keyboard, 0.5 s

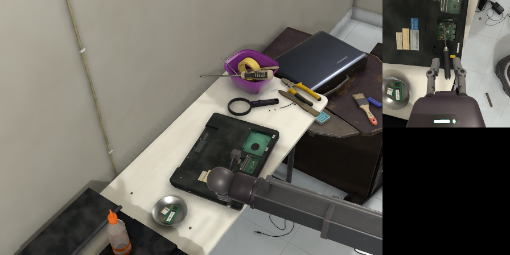R 32 1225 943, 17 85 50, 94 1 -33, 26. Camera 1292, -5 71 70, 100 7 0

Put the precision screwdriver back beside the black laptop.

> d1 f15
